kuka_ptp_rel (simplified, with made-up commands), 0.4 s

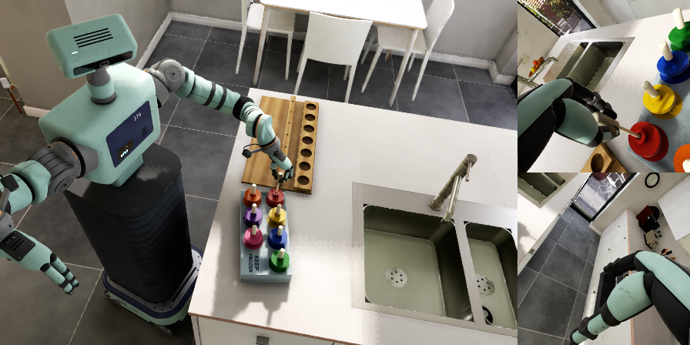R joints -18 106 70 92 148 -126 60, 313 -466 502, 0 0 -100, 100 0 0, 81, tips 13 -10 103, 18 89 104, 3 90 105. L joints 45 39 -25 114 78 -123 90, 499 178 183, 1 -2 -100, -100 -1 -1, 6, tips 12 -28 104, 20 -46 105, 5 -47 106. Torso joints 356. Base. Camera 728 -578 1160, -24 59 -77, 89 46 8

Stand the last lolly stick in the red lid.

R: PTP_REL {A1 0.06, A2 -0.12, A3 0.15, A4 0.08, A5 0.14, A6 -0.29, A7 0.20}
L: PTP_REL {A1 0.20, A2 0.16, A3 0.03, A4 0.24, A5 0.49, A6 -0.40, A7 0.42}
L: GRIP(12.7)
L: SET_thumb({thumb_x -0.5, thumb_y 6.6, thumb_z 1.2})
L: SET_index({index_x 0.6, index_y -6.1, index_z 0.8})
L: SET_middle({middle_x 0.1, middle_y -6.1, middle_z 1.1})
